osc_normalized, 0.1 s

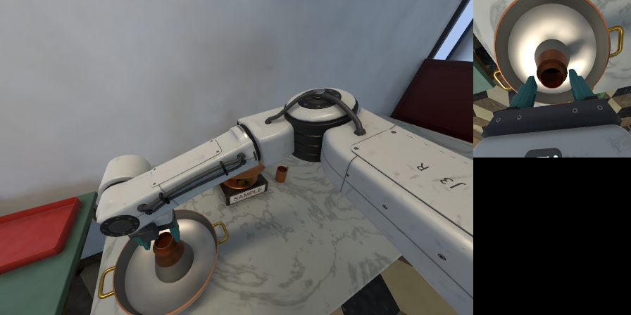R 794 276 233, 0 0 -100, -7 -100 0, 64. Base. Camera 524 164 665, 75 -29 -60, -35 -93 0

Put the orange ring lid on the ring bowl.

[-0.001, -0.001, 0.061, 0.000, 0.000, 0.000, -0.85, 0.000, 0.000, 0.000]
